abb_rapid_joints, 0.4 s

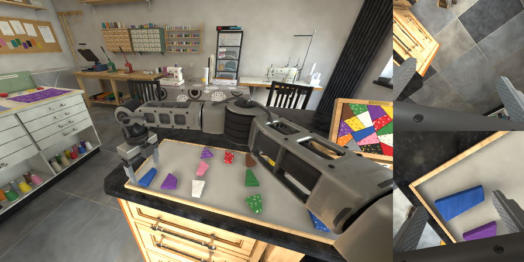R joints 89 8 -92 65 -90 88 22, 524 -17 48, 0 -1 -100, 57 -82 1, 89. L joints 15 141 33 99 -24 115 -145, 218 263 433, 0 0 -100, 0 100 0, 110. Torso joints 450. Base. Head -23 31. Camera 123 -35 412, 79 -34 -51, -39 -92 0
T_ROB_R: MoveAbsJ [89.5,8.1,-91.7,64.6,-90.1,88.4,22.0], vmax, fine, tool0;
T_ROB_R: g_MoveTo 88.9;
T_ROB_L: MoveAbsJ [14.7,140.7,33.4,99.2,-24.2,115.0,-144.8], vmax, fine, tool0;
T_ROB_L: g_MoveTo 110.0;
Set_torso [450.4];
Set_base [0.0,0.0,0.0];
Set_head [-23.1,30.7];

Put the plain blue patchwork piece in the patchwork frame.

T_ROB_R: MoveAbsJ [87.6,7.9,-92.7,64.0,-91.3,86.5,21.7], vmax, fine, tool0;
Set_base [0.0,0.1,0.0];
